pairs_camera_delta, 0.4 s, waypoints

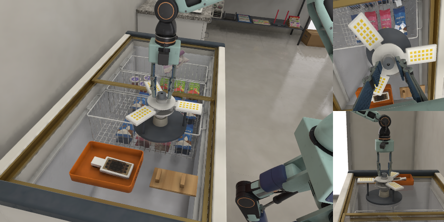R -16 -69 811, -7 78 62, 99 10 -2, 42. Base. Camera 605, 6 -78 -62

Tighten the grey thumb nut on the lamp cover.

position x=+0 y=+0 z=+0 rotation rx=+3.3 ry=-38.8 rz=-31.0 | base forward=+0 left=+0 turn_left=+0.0
